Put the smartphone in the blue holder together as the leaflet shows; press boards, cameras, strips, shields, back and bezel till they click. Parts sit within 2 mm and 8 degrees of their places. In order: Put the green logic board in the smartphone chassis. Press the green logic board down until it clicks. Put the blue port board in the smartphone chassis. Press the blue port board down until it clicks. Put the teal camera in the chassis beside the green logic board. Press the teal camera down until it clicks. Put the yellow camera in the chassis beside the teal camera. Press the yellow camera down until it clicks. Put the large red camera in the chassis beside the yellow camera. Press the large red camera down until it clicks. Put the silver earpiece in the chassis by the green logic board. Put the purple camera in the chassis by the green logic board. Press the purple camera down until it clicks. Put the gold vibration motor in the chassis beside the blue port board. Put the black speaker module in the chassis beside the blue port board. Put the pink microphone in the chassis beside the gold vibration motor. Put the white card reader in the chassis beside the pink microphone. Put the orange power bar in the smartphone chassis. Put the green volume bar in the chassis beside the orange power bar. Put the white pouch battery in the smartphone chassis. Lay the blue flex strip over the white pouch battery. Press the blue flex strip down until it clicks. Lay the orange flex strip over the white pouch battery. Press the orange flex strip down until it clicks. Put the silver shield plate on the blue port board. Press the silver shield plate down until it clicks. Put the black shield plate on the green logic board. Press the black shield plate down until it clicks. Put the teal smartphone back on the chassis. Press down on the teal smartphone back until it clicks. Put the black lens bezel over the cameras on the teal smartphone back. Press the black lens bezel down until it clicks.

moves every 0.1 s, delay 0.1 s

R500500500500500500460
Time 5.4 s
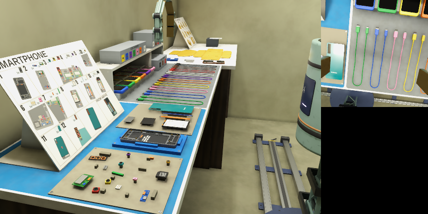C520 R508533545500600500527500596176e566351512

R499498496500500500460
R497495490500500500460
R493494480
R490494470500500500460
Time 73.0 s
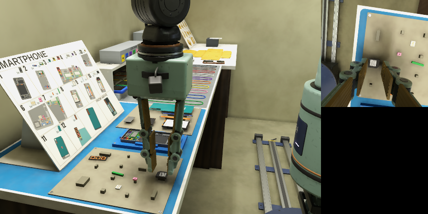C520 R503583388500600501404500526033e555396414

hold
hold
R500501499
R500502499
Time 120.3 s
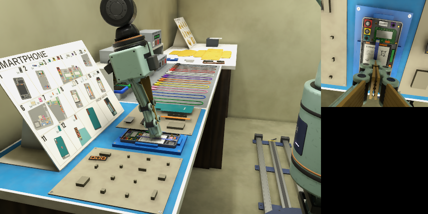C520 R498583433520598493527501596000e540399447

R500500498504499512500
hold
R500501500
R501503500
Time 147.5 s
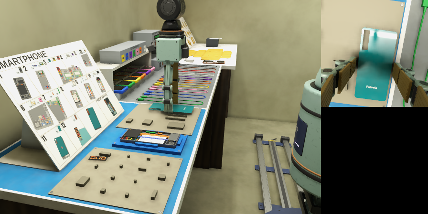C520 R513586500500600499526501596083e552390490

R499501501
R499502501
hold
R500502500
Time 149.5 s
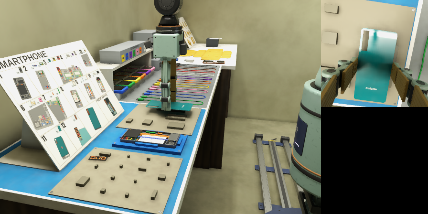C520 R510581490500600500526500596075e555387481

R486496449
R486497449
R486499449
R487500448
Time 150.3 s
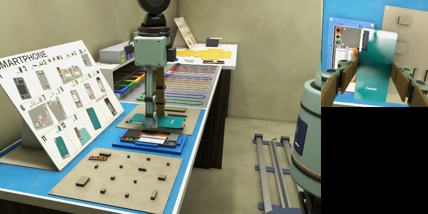C520 R498579448501600502526498596075e551389452

R492508472
R494509480
R498509490
R500506497
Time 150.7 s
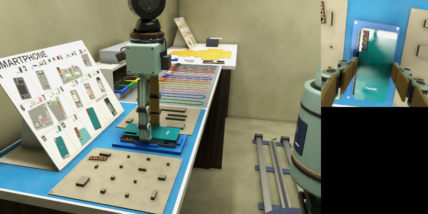C520 R495582435501600502526498596075e548392444

R500503500
hold
R500500500
hold
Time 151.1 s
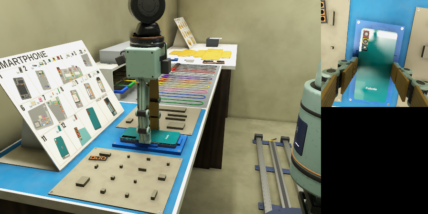C520 R495584434500600500526500596075e547393444

hold
hold
R500500500500500500503
hold
R500498500
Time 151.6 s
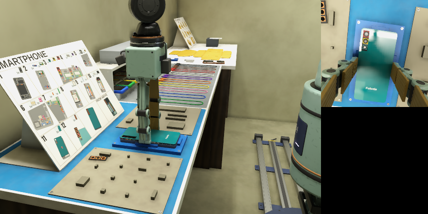C520 R495583435500600500526500596075e547393444

R500495500
R500495500500500500460
R501497500500500500460
R502500500500500500460
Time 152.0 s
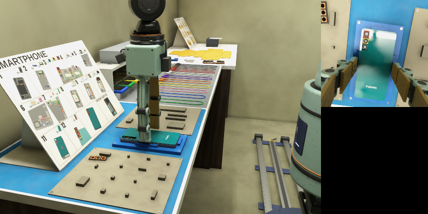C520 R495582435500600500526500596078e548392444

hold
R500502500
R500504500
R500506500
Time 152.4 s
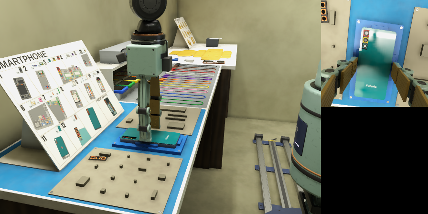C520 R495582435500600500526500596078e548392444

R500505500500500500460
R500507500500500500490
R501503503500500499490
R499500502500500500490
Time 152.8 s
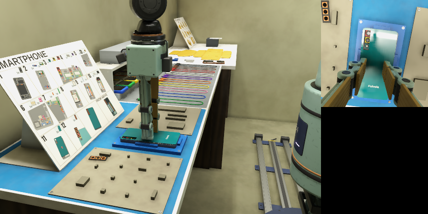C520 R495583434500600500526500597039e548393444

R500501500500500500490
R500500499500500500490
R500501500500500500490
R500500500500500500471
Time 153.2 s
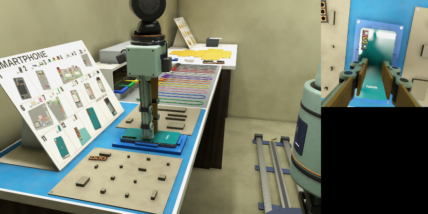C520 R495583435500600500526500596029e548393444

R500499500500500500504
R500498500
R499497499500500500540
R499498500500500500540
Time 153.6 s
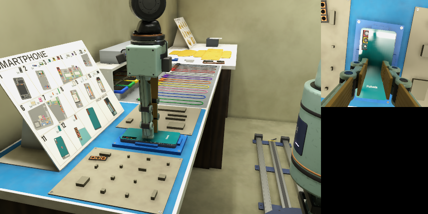C520 R495582434500600500526500596038e548393444

R500499500500500500539
hold
hold
hold
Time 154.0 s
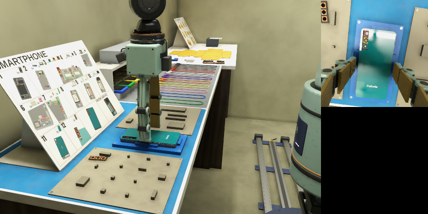C520 R495582434500600500526500596084e548392444

hold
R500503500
R500505500
R500506500
R500504500
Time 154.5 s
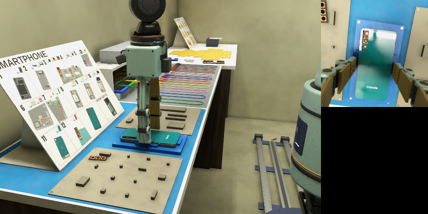C520 R495583434500600500526500596084e547393444

hold
hold
R500500500500500501489
hold
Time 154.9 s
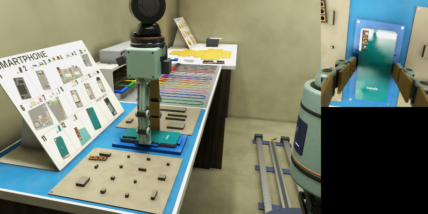C520 R495584434500600500526500596084e547394444

hold
hold
hold
hold
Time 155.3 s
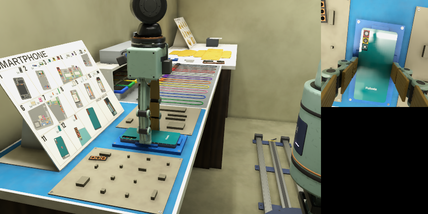C520 R495584434500600500526500596075e547393444

R500500500500500500505
hold
hold
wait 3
R500496500
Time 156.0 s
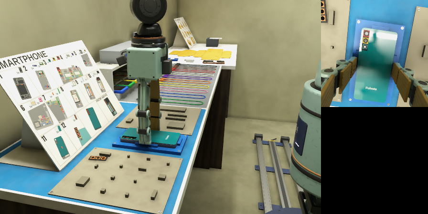C520 R495584434500600500526500596080e547393444

R500493500
R500493500
hold
hold
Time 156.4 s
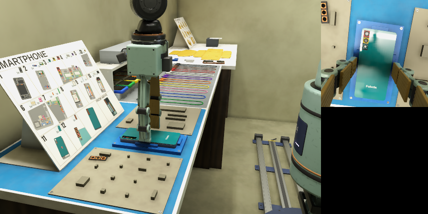C520 R495582434499600500526500596080e548392444

R500500500500500499460
R500500500500500500460
R500500500500500500460
R500500500500500500460
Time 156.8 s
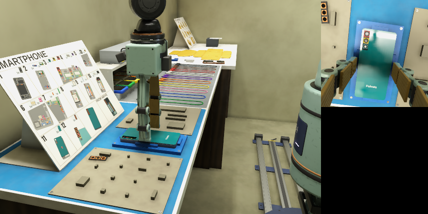C520 R495582434500600500526500596076e548392444

R500500500500500500460
R500500500500500500460
R500500500500500500465
R500500500
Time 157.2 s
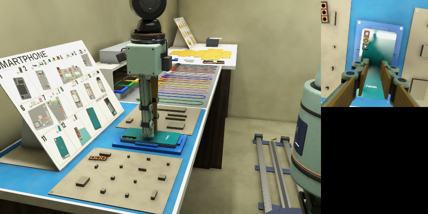C520 R495582434500600500526500596020e548392444

hold
hold
hold
hold
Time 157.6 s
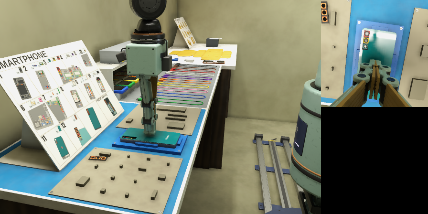C520 R495582434500600500526500596000e548392444

R501500499
hold
R501501500
R500504501
R500506500
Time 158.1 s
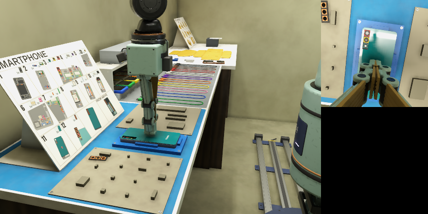C520 R495582434500600500526500596000e548392444

R500507500
R500505500
R500505500
R500507500
R500509500
R500510500
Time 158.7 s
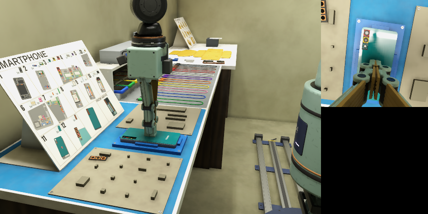C520 R495584434500600500526500596000e547393444

R500512500
R500514500
R500515500
R500516500
R500517500
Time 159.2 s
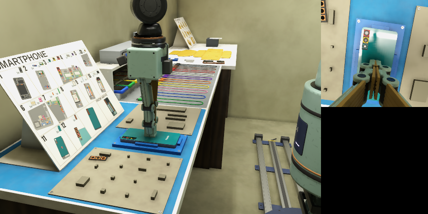C520 R495584434500600500526500596000e547394444

hold
hold
R500507500
R499498499500498500500
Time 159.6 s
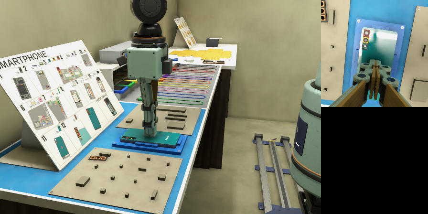C520 R495584434500600500526500596000e547394444

R492491493500488500500
R484486487500476500540
R478488484500469500540
R476493483500467500540
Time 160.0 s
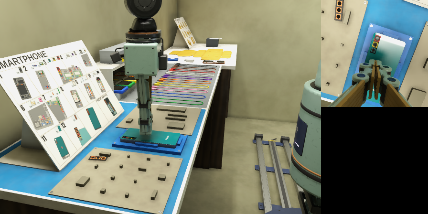C520 R491580431500600500503500600005e548393443

R476497482500466500540
R476498482500466500529
R476500482500466501500
R476501482499466501500
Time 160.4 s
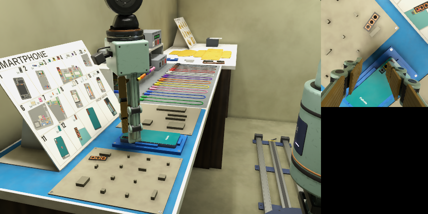C520 R481578423501600501455500589055e545396439

R477502482499466501500
R477503483499466501500
R477505482499466501500
R477505483500466501500
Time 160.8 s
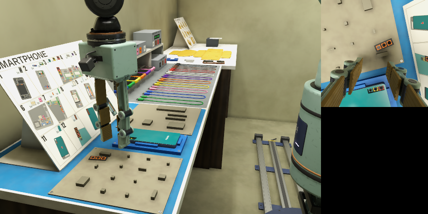C520 R471579416501600500418500557055e541401435

R478508484500469501500
R481511486499473501500
R487512491499481501500
R493510495499490501500
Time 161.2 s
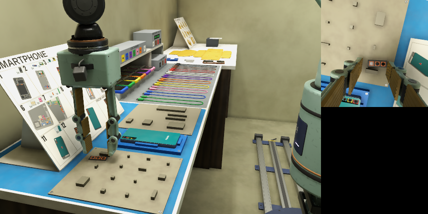C520 R463583410501600501401501517055e535407430

R497505498499496502500
hold
hold
hold
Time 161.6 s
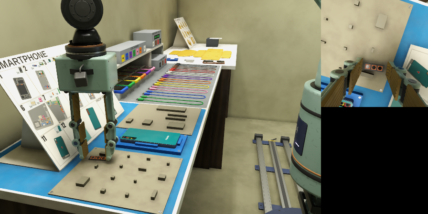C520 R461585409500600500401500511055e533409430

R500501500
hold
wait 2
R501501499
R501502499
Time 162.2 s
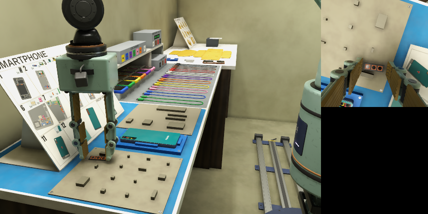C520 R461585409500600500401500511055e534409430

R500505499
R500508500
hold
R500502500
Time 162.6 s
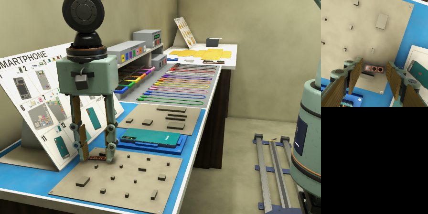C520 R462587409500600500401500511055e533410429

hold
R500501500500500500488
hold
hold
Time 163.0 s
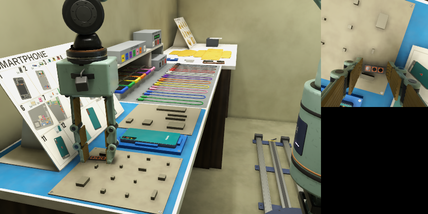C520 R462587409500600500401500511055e532411429

hold
hold
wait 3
R499495500
R500489501500501500500
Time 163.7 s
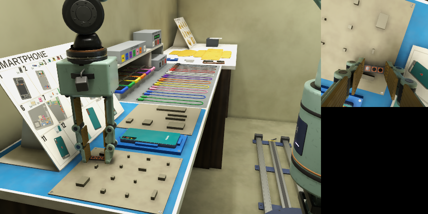C520 R462587409500600500401500511046e532411429

R506481507500502500500
R513478515500503500500
R523481527500505499500
R529487536500507499500
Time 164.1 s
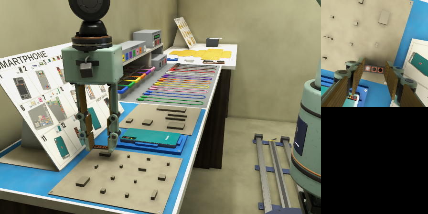C520 R465580413499600500401499514046e537405432

R530496537500507499500
R528502533501507499500
R521509524502505498500
R513512516502503498500
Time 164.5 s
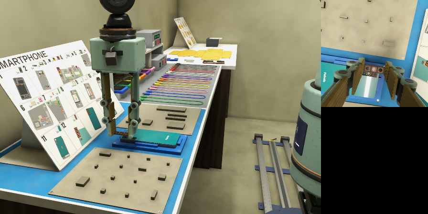C520 R477579427498600499403499525046e544397441

R506511508
R502507503
R500503500
hold
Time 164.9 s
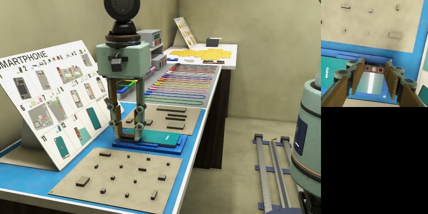C520 R480582430500600500403500526046e542398442

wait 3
R500500500500500500510
R500500500500500500503
R500499500
R500497500
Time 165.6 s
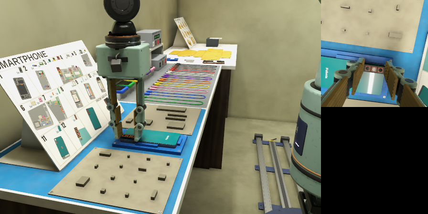C520 R480582430500600501403500526046e542398442

R500496500
R500498499500501500500
hold
hold
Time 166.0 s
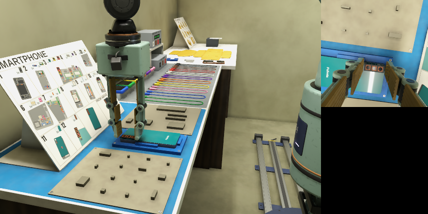C520 R480581430500600501404500526049e542397442

hold
R500500500500500500460
R500500501500500500460
R500500500500500500460
R500500500
R500500500500500500460
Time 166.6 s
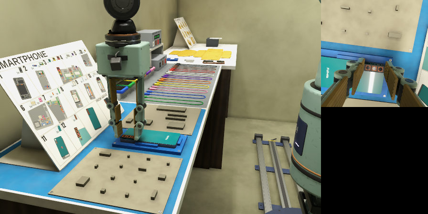C520 R480581430500600501404500527040e542397442

hold
hold
hold
hold
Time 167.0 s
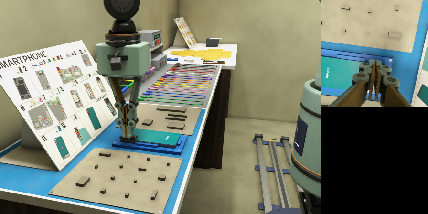C520 R480581430500600500404500527000e542397442

hold
R500501500
R500504500
R500506500
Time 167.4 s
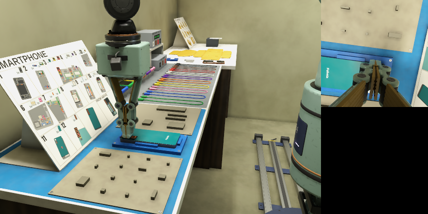C520 R480582430500600500404500527000e542398442

R500506500
R500504500
R500505500
R500506500
R500508500
hold
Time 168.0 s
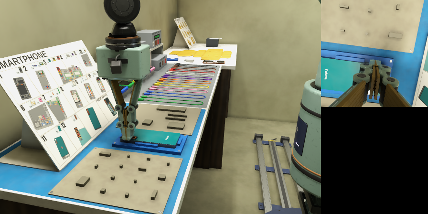C520 R480583430500600501404500527000e541399442

R500508500
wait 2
R500504500
R500498500
R500489500
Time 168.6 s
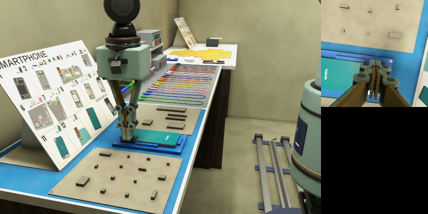C520 R480583430500600501404500527000e541399442

R500479500
R500468500
R500461500500500500540
R501458500500500500540
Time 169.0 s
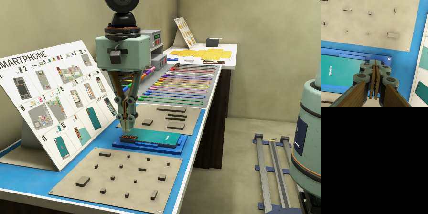C520 R479575430500600500404499527000e546394443

R500461500500500499540
R500468500500500499540
R500474500500500499540
R500480500500500499538
